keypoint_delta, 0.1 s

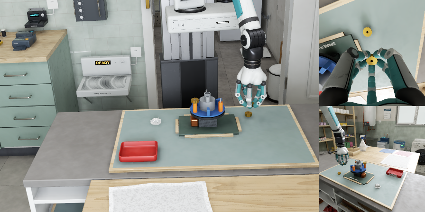R 301 749 1498, 0 100 1, 31 0 -95, 22, tips 0 -19 147, 19 -6 147, 11 16 147, -12 15 146, -18 -6 147. Base. Camera 849, -2 44 90, 100 6 0

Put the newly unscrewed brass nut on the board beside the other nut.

R502532501515500487482500513t500509496i487503494m492489493r506490495l513505493 B500500500
